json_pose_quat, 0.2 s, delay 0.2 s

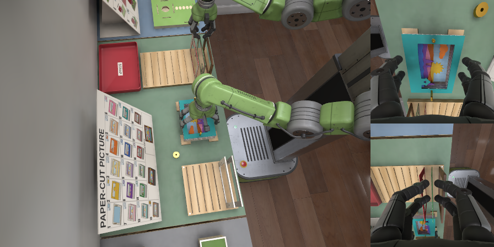R 430 -324 162, 0 0 -100, -100 -1 0, 9, tips 19 -13 147, 18 12 147, -18 12 146, -18 -12 146. L 482 22 70, 0 0 -100, 100 0 0, 121, tips 18 68 147, 18 -68 147, -18 -69 146, -18 68 147. Base. Camera 621 342 941, -9 -34 -94, -99 13 5
{"right": {"position": [0.430, -0.324, 0.162], "rotation": [0.000, -0.709, 0.705, -0.001], "gripper": 0.009, "thumb": [0.019, -0.013, 0.147], "index": [0.018, 0.012, 0.147], "middle": [-0.018, 0.012, 0.146], "ring": [-0.018, -0.012, 0.146]}, "left": {"position": [0.482, 0.022, 0.070], "rotation": [0.000, 0.706, 0.708, 0.001], "gripper": 0.121, "thumb": [0.018, 0.068, 0.147], "index": [0.018, -0.068, 0.147], "middle": [-0.018, -0.069, 0.146], "ring": [-0.018, 0.068, 0.147]}, "base": [0.000, 0.000, 0.000]}

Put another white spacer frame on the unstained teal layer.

{"right": {"position": [0.429, -0.324, 0.162], "index": [0.018, 0.013, 0.146], "ring": [-0.018, -0.013, 0.146]}, "left": {"position": [0.469, 0.072, 0.130], "rotation": [0.001, 0.706, 0.709, -0.002], "gripper": 0.098, "thumb": [0.018, 0.060, 0.147], "index": [0.018, -0.050, 0.147], "middle": [-0.018, -0.050, 0.146], "ring": [-0.018, 0.049, 0.147]}}
